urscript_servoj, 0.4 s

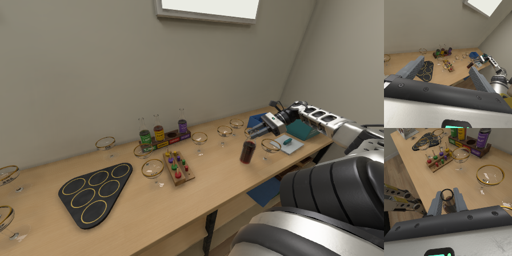R joints 122 109 -121 61 -44 90 -96, 288 -598 184, 54 61 -58, 75 -66 0, 27. L joints 115 84 -59 112 -45 68 3, 344 237 568, 52 -78 -33, -78 -60 19, 110. Torso joints 482. Base. Head -42 32. Camera 107 -60 527, 63 -56 -53, -67 -75 0
servoj([2.1364, 1.9038, -2.1168, 1.0611, -0.7714, 1.5720, -1.6795]) # right
rq_move(192) # right
servoj([2.0053, 1.4624, -1.0322, 1.9606, -0.7927, 1.1935, 0.0472]) # left
rq_move(0) # left
set_torso([0.482])
set_base([0.000, 0.000, 0.0000])
set_head([-0.7285, 0.5617])

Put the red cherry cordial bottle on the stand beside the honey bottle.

servoj([2.1180, 1.9085, -2.0632, 1.0858, -0.7856, 1.5775, -1.6396]) # right
rq_move(255) # right
servoj([2.0049, 1.4652, -1.0321, 1.9605, -0.7906, 1.1940, 0.0448]) # left
set_base([0.000, 0.000, 0.0001])
set_head([-0.7304, 0.5610])
